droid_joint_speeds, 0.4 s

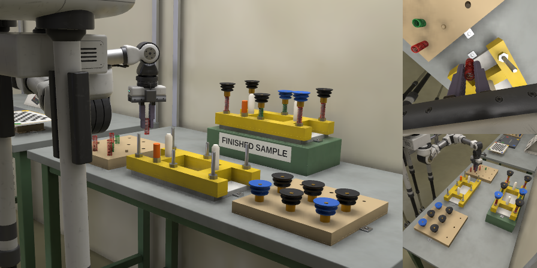R joints -88 99 78 113 77 97 86, 620 225 105, 0 1 -100, 92 -39 0, 16. Torso joints 617. Base. Camera -397 -976 407, 71 67 -21, 69 -72 2

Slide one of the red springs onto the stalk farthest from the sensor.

[0.41, 0.11, -0.03, 0.15, -0.13, -0.06, -0.58, 1.00, 0.000, 0.000, 0.000, 0.000]
